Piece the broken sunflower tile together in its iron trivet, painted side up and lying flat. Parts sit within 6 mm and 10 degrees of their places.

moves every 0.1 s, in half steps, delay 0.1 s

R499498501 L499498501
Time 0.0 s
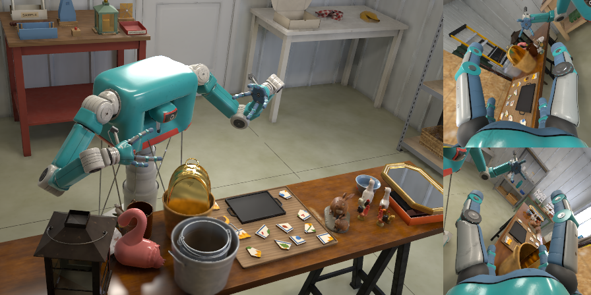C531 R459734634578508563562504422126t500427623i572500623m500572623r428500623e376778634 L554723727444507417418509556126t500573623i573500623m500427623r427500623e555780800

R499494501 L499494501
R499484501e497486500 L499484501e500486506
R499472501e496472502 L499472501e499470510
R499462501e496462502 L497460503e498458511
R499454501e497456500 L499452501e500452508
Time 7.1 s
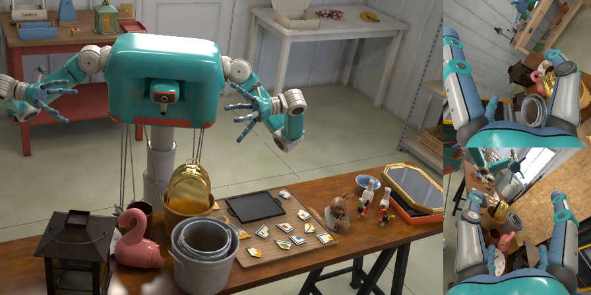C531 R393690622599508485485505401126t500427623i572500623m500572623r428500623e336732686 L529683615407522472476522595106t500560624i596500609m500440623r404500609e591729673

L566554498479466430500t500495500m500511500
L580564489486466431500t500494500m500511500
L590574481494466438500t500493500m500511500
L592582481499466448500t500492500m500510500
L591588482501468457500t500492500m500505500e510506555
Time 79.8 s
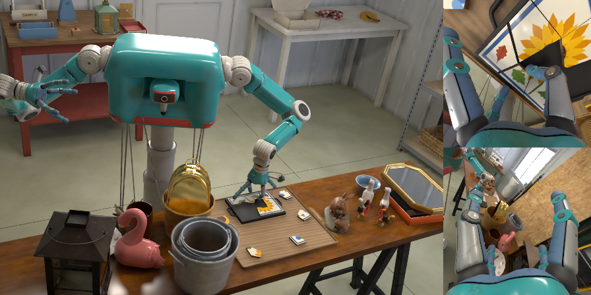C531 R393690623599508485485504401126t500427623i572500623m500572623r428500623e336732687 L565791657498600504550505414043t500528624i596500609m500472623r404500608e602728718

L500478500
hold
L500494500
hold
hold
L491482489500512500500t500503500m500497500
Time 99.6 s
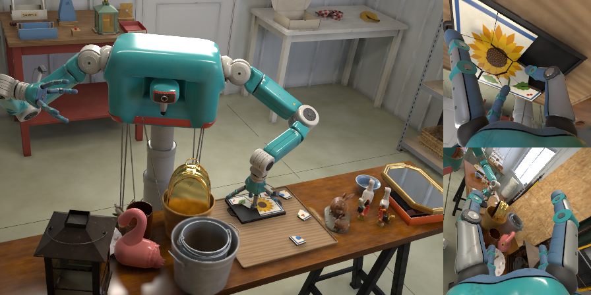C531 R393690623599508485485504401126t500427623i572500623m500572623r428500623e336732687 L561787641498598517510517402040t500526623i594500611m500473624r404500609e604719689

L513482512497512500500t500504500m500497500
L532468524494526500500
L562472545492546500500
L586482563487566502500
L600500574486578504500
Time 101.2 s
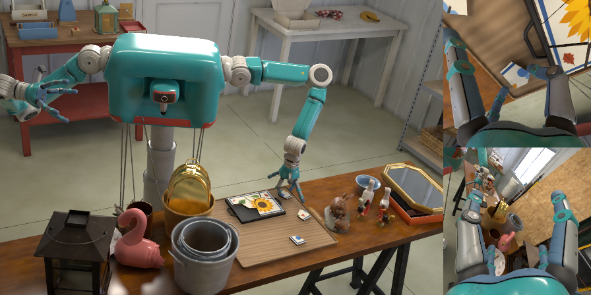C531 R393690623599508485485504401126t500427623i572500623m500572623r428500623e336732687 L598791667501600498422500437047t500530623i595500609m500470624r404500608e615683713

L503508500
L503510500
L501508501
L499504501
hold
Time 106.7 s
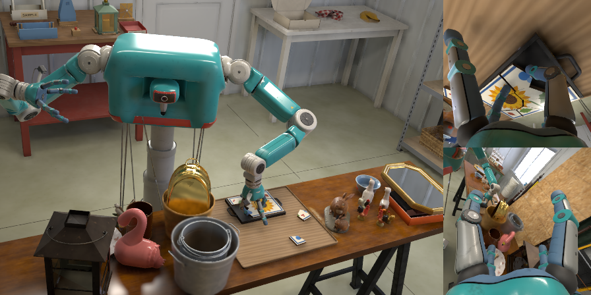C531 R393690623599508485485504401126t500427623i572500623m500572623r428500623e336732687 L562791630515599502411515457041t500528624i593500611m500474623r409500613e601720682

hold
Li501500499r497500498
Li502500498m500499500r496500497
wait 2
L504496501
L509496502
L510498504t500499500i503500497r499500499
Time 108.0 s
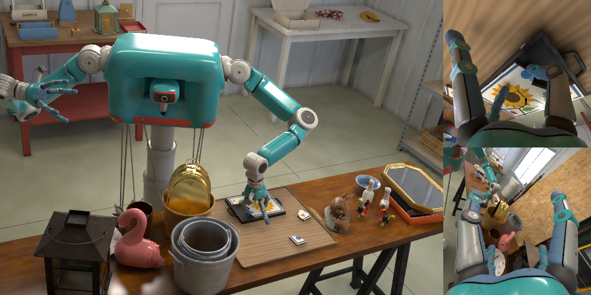C531 R393690623599508485485504401126t500427623i572500623m500572623r428500623e336732687 L564790631515599502411515457046t500530623i592500612m500471623r404500609e602719683

L500484500i502500498
Li502500498
Li502500498
hold
L501496501t500504500i504500497m500496500
L514482502r499500499
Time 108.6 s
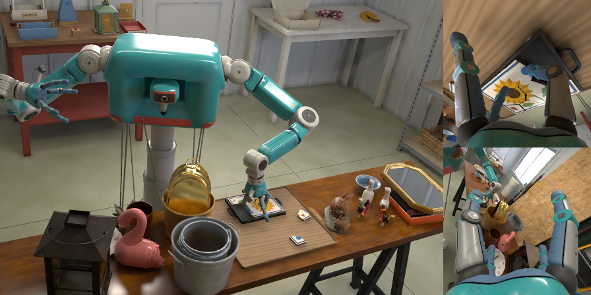C531 R393690623599508485485504401126t500427623i572500623m500572623r428500623e336732687 L564787631515599502411515457046t500530623i590500614m500470623r404500609e603718683

L531468504500498503500
L561466507497494506500i503500497
L588470509498492509500i503500497
L603488511498492509500i503500497
L604506510498492509500
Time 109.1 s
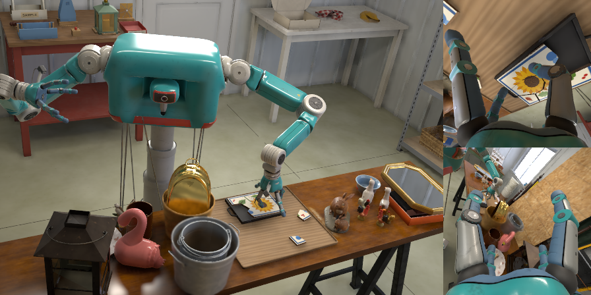C531 R393690623599508485485504401126t500427623i572500623m500572623r428500623e336732687 L580780632510599501412510453053t500533623i593500612m500467623r404500608e609708689

L605518511498492509500
L604522510496492510500
L593522511496494507500
L577522510496494504500
L551526506497496503500
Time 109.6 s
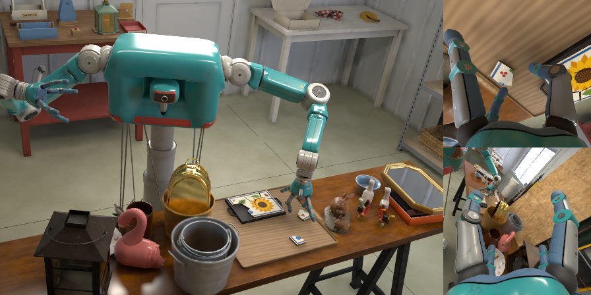C531 R393690623599508485485504401126t500427623i572500623m500572623r428500623e336732687 L607786635503600499415502447054t500533623i593500611m500467623r403500608e613700699

L527526503
L511518502
L504504501500500500500
hold
hold
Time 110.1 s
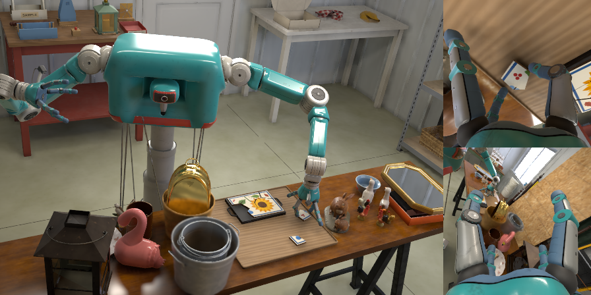C531 R393690623599508485485504401126t500427623i572500623m500572623r428500623e336732687 L612791635501600498416500446054t500533623i593500611m500467623r403500608e613702700

L499498501
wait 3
L500502500
L501506501
L501510501
L499508501
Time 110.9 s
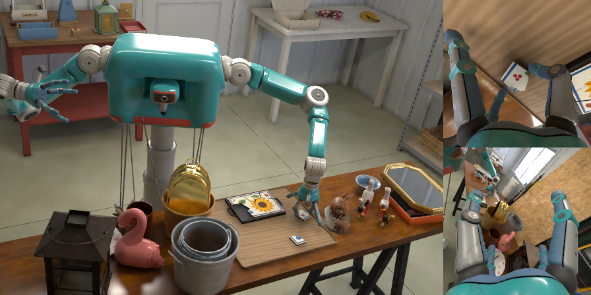C531 R393690623599508485485504401126t500427623i572500623m500572623r428500623e336732687 L612792635501600498416500446054t500533623i593500611m500467623r403500608e613703700

L499504501
L500500500
L499500499
L494502497
hold
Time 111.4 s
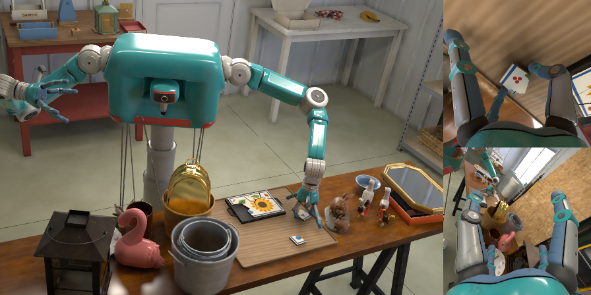C531 R393690623599508485485504401126t500427623i572500623m500572623r428500623e336732687 L612793635501600498416500446054t500533623i593500611m500467623r403500608e612704699

hold
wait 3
L500496500500498500500t500496500m500505500
hold
Lt500496500m500506500
Lt500496500m500506500
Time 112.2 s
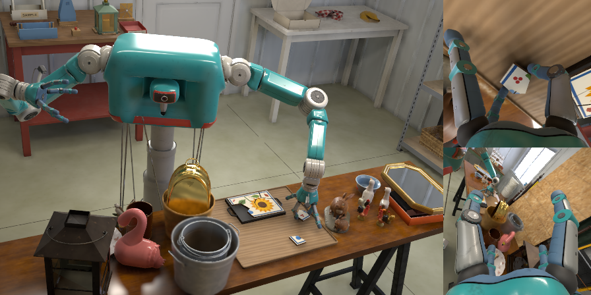C531 R393690623599508485485504401126t500427623i572500623m500572623r428500623e336732687 L612794635501600499416500445048t500531623i593500611m500469623r403500608e612704699

Lt500496500m500503500
Lt500498499i502500498m500504498r502500502
Li501500499m500504498r503500503
Lr504500504
L500490500i501500500r504500503
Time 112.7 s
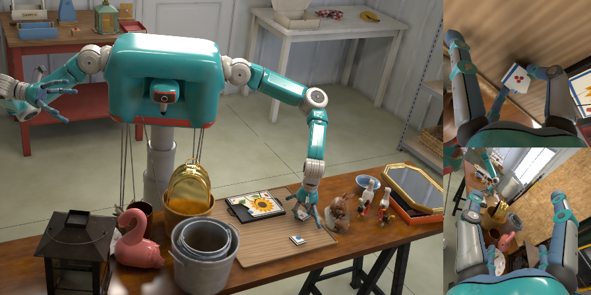C531 R393690623599508485485504401126t500427623i572500623m500572623r428500623e336732687 L612794635501600499416500445044t500530623i593500612m500472623r405500610e612704699

L497480500501502501500m500503499r502500501
L486468501500512503500
L469462502499528501500i499500501r502500501
L439460502499554504500i497500502
L412462502499578507500
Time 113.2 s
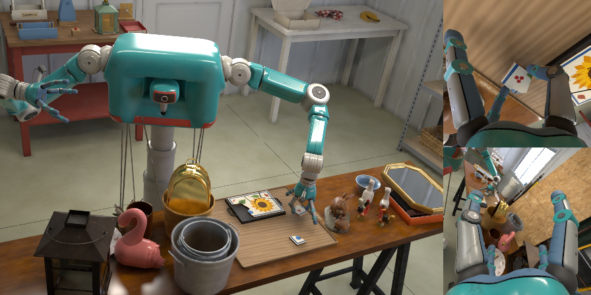C531 R393690623599508485485504401126t500427623i572500623m500572623r428500623e336732687 L606787635500600498409499459045t500530623i593500612m500472623r409500612e613700700

L400464501500590508500i499500501
L395468500502594507500
L392480500503596508500
L392492500505596510500i501500499
L394500499506596508500
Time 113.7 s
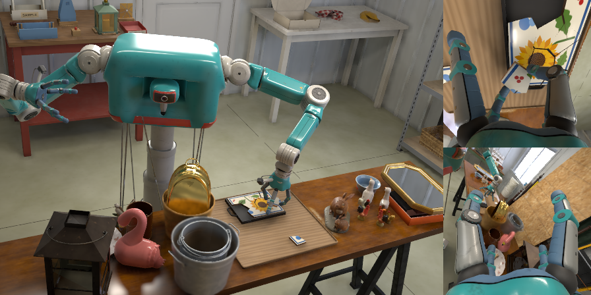C531 R393690623599508485484504401126t500427623i572500623m500572623r428500623e336732687 L578780635494600504410493543045t500530623i591500613m500472623r410500613e612700695

L395508500506594505500
L405514501504584504500
L422520500506568503500
L448524501504546501500
L472524502501526501500
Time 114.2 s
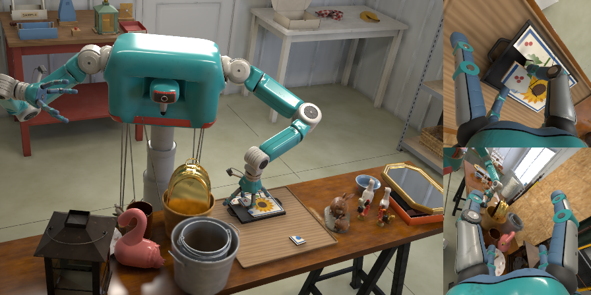C531 R393690623599508485484504401126t500427623i572500623m500572623r428500623e336732687 L553784635498599514465486593045t500530623i590500614m500472623r410500613e604712679

L489516501501510501500
hold
L499498501500500500500
hold
hold
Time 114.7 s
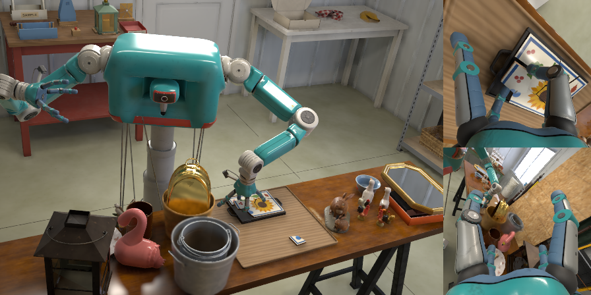C531 R393690623599508485485504401126t500427623i572500623m500572623r428500623e336732687 L551788635498599515473485595045t500530623i590500614m500472623r410500613e601716676

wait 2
L500504500
L500510500500500497500
L499512501
L499512501
L499508504
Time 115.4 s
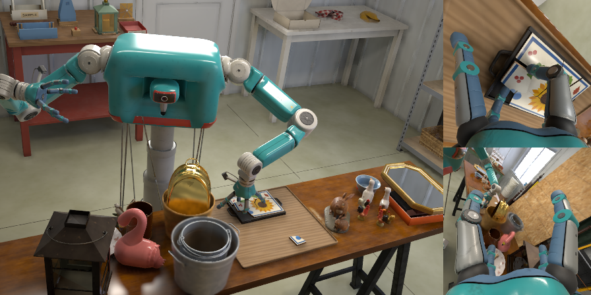C531 R393690623599508485485504401126t500427623i572500623m500572623r428500623e336732687 L551790635500599515472486595045t500530623i590500614m500472623r410500613e600717676

L499502507
hold
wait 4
Lt500499500i502500499m500501500
Lt500499500i501500500m500501500
Lt500502500m500498500
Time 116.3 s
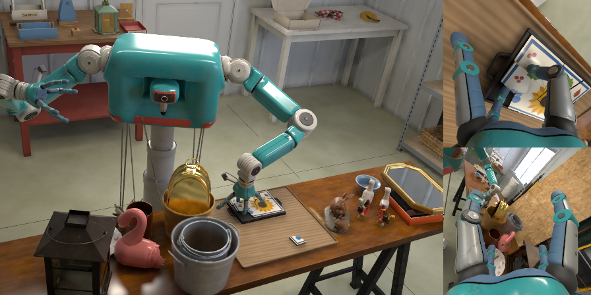C531 R393690623599508485485504401126t500427623i572500623m500572623r428500623e336732687 L550791636500599515472486595045t500530623i590500614m500472623r410500613e600718677

Lt500503500m500497500
Lt500503500m500497500
Li503500498m500496500r497500498
Li505500496r496500497
Lr496500497
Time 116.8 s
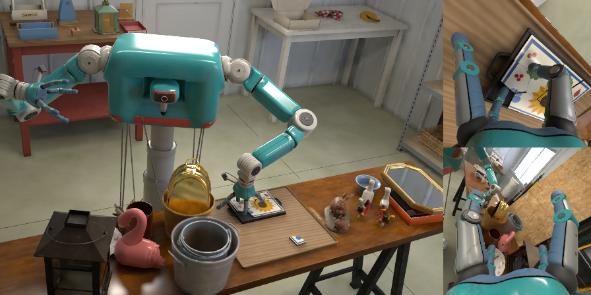C531 R393690623599508485485504401126t500427623i572500623m500572623r428500623e336732687 L550791636500599515472486595051t500533623i589500615m500469623r410500613e600717677

Li504500497
hold
hold
L500488500
L501476499500498500500
L512466492500488500500r499500499
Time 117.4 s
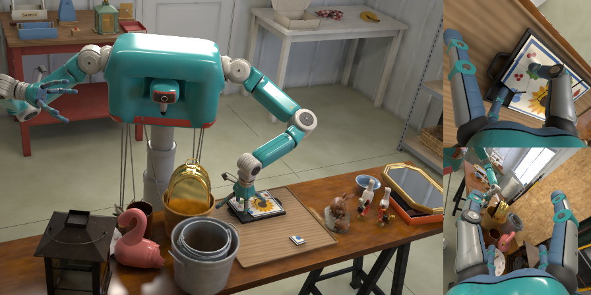C531 R393690623599508485485504401126t500427623i572500623m500572623r428500623e336732687 L550790636500599515472486595053t500533623i594500611m500467623r406500610e600717677

L527464482497470500500i502500498r498500499
L553464462496442499500
L575468446494418497500i503500497
L586480437493406496500
L590494436493402493500
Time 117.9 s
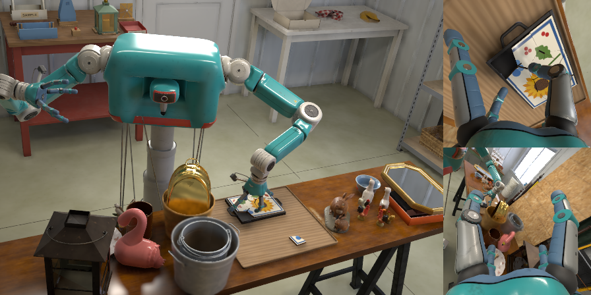C531 R393690623599508485485504401126t500427623i572500623m500572623r428500623e336732687 L561781627495599510436489576053t500533623i593500611m500467623r404500609e605711679

L590504436494402492500i502500498
L590508436495402493500e493514493
L591514434497400492500e483522482
L587522436498402490500
L576522442500414492500i502500498
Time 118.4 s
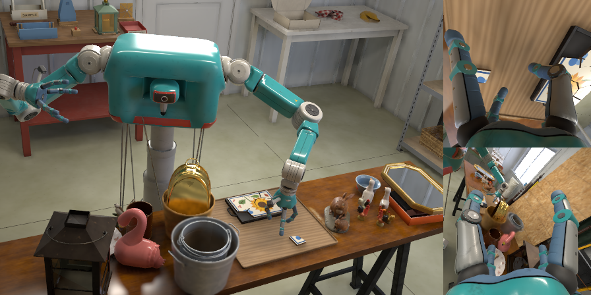C531 R393690623599508485484505401126t500427623i572500623m500572623r428500623e336732687 L586783609495600500400495493053t500533623i593500612m500467623r404500609e604712679

L564524453501428493500
L545526468500452494500
L526526483498474496500i502500498
L511516494500488497500i504500496
hold
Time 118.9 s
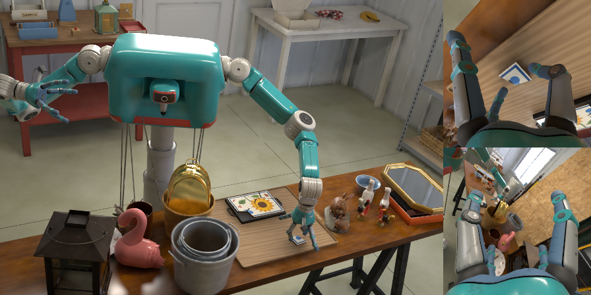C531 R393690623599508485484505401126t500427623i572500623m500572623r428500623e336732687 L602790598500600499420500440053t500533623i592500613m500467623r404500609e596717669

hold
hold
hold
L499504501t500495500m500505500
L499510504
L499510504t500495500m500505500
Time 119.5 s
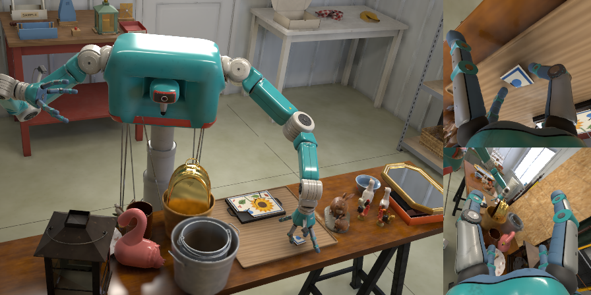C531 R393690623599508485485504401126t500427623i572500623m500572623r428500623e336732687 L602791598501600499421500438052t500532623i592500612m500467623r404500609e596717668

L500506503t500495500m500505500
Lt500495500m500505500
Lt500495500m500505500
L500498500t500495500m500505500
Lt500499500m500501500
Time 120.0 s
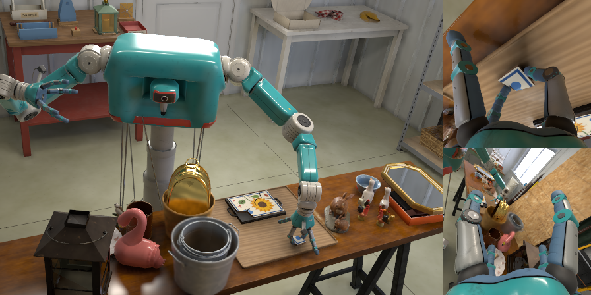C531 R393690623599508485485504401126t500427623i572500623m500572623r428500623e336732687 L602793598501600499421500439036t500524623i592500612m500475623r404500609e595718668

Lt500498499i503500497m500504498r501500501
Lt500499499i502500498r502500502
Lt500497499i502500499m500505498
Lr502500502
L500488503i502500499m500504499
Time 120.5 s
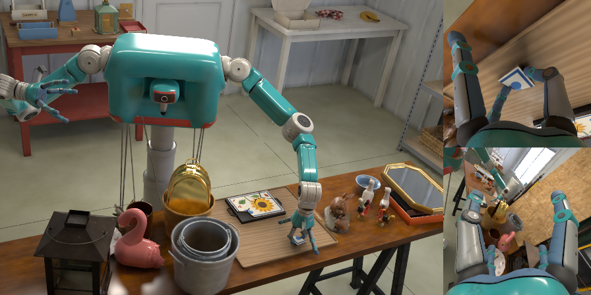C531 R393690623599508485485504401126t500427623i572500623m500572623r428500623e336732687 L602794598501600499421500439035t500524623i591500613m500476623r405500610e595718668

L497478503
L488470508
L468464517500502500500
L441460536501504499500
L414460551503506497500
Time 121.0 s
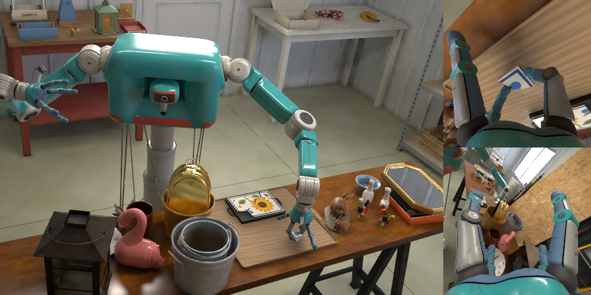C531 R393690623599508485485505401126t500427623i572500623m500572623r428500623e336732687 L598788600501600499421500439035t500523623i592500613m500475623r407500611e598716671

L401466559504506496500
L396472559504506496500
L394486558505506497500e498516511
L397502558505506497500
L407514553503506497500
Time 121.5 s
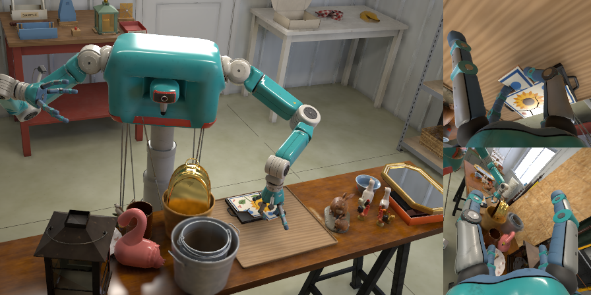C531 R393690623599508485485504401126t500427623i572500623m500572623r428500623e336732687 L572781615505600502418505443035t500523623i591500613m500475623r407500611e602715678

L425520545501506499500
L449526530503504500500
L471526517
L488514508
hold
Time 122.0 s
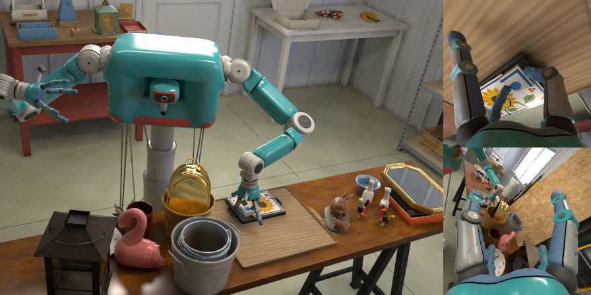C531 R393690623599508485485504401126t500427623i572500623m500572623r428500623e336732687 L555787625507600504416508447035t500523623i591500613m500475623r407500611e598722677

L500498500
hold
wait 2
L500502500
L501506499500502500500
L501508499
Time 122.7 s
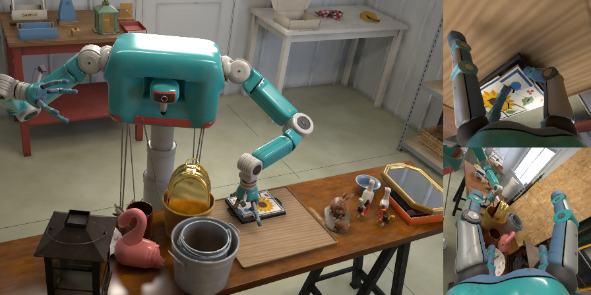C531 R393690623599508485485504401126t500427623i572500623m500572623r428500623e336732687 L554789625507600504416508447035t500523623i591500613m500475623r407500611e598723677

L500506500
L499504501
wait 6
Lt500498500i501500499m500502500
Lt500499500i501500500m500501500
Lt500502500m500499500
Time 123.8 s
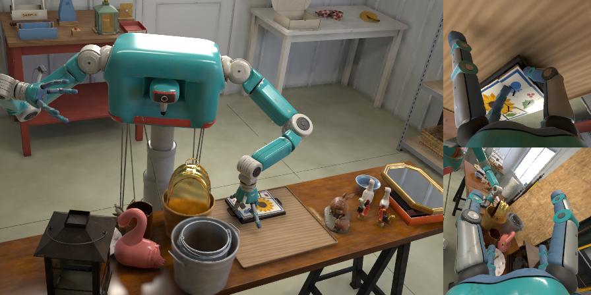C531 R393690623599508485485504401126t500427623i572500623m500572623r428500623e336732687 L554790625507600504415508448035t500523623i591500613m500475623r407500611e597723677

Lt500503500i501500500m500497500
Lt500503500
Lt500503500
Li502500498r499500499
Li504500497r498500498
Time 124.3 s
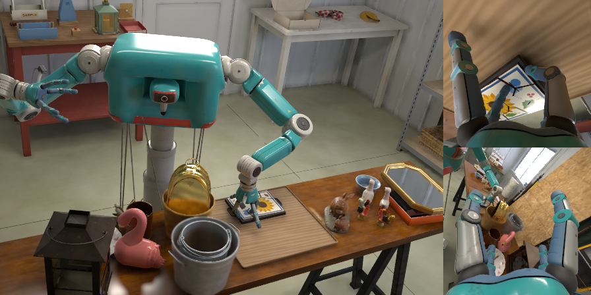C531 R393690623599508485485504401126t500427623i572500623m500572623r428500623e336732687 L554790625507600504415508448042t500527624i591500613m500472623r407500611e597723677

Li503500497
Li503500497r497500497
Li503500497
Li503500497
hold
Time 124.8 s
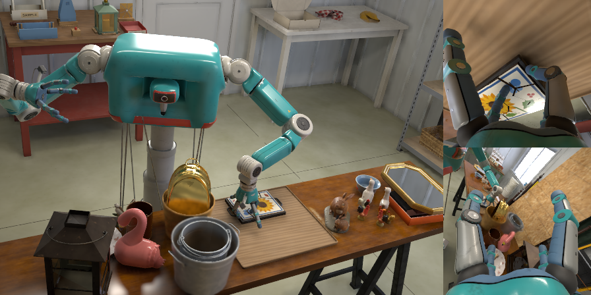C531 R393690623599508485485504401126t500427623i572500623m500572623r428500623e336732687 L554790625507600504415508448042t500528623i594500610m500472623r407500611e597723677

L501492501t500508500m500492500
L501480501t500516500m500484500
L503472500t500518500m500482500
L506474500497498500500
L514472499496494499500
